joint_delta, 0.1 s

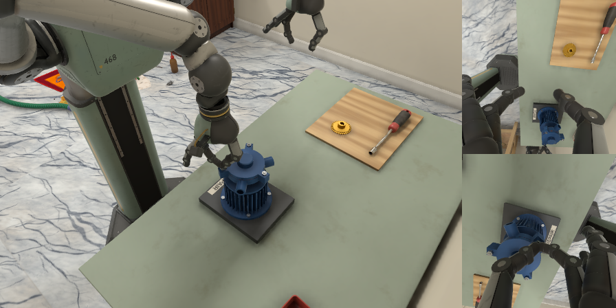R joints 133 11 -128 108 -50 31 -16, 488 -47 183, 1 1 -100, -94 -35 -1, 0, tips 0 -7 143, 23 78 145, 0 5 145, -23 78 145. L joints 156 53 -139 117 -83 35 -39, 432 343 291, 0 0 -100, 100 0 0, 47, tips 0 33 145, 23 -103 129, 0 -32 146, -23 -103 129. Torso joints 703. Base. Camera 869 -401 761, -48 49 -73, 75 66 -5

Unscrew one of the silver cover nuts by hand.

R499496488499510498215501t500510496i500500500m500483492r500500500 L500497500496499502498501t500500500i500501500m500500500r500501500 T498 B500500500
